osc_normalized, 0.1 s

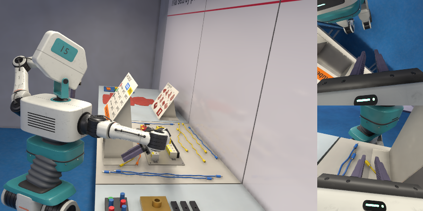R 224 -317 51, -52 67 -53, 79 61 0, 32. L 319 141 262, -5 0 -100, 7 100 0, 32. Base. Camera -1083 -950 752, 91 33 -25, 36 -93 11

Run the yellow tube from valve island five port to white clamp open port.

[-0.009, 0.007, -0.022, 0.000, 0.000, 0.042, 0.49, 0.000, 0.000, 0.000, 0.000, 0.000, 0.000, 0.51, 0.000, 0.000, 0.000]
